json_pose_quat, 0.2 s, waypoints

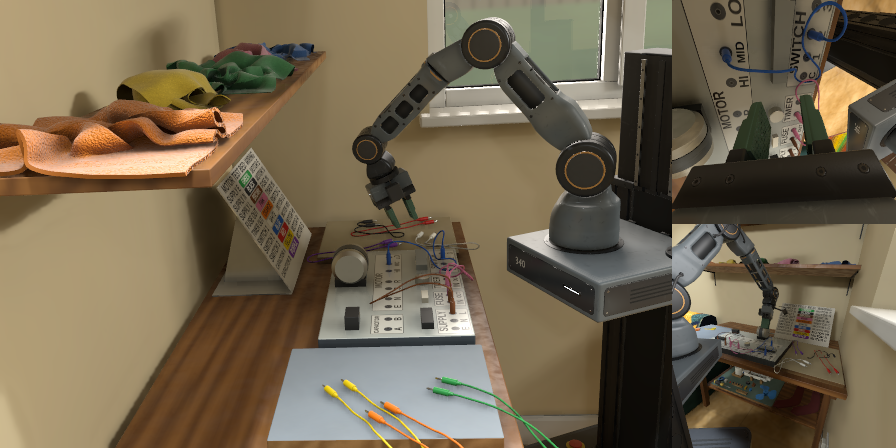R 338 -284 160, -35 12 -93, -92 14 36, 34. Base. Camera 1025 1191 676, -32 -90 -31, -93 35 -6
{"arm": {"position": [0.338, -0.284, 0.160], "rotation": [0.095, 0.637, -0.748, -0.160], "gripper": 0.034}, "base": [0.000, 0.000, 0.000]}

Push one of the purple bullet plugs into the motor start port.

{"arm": {"position": [0.325, -0.376, 0.170], "rotation": [0.235, 0.482, -0.838, -0.106]}, "base": [0.000, 0.000, -0.001]}
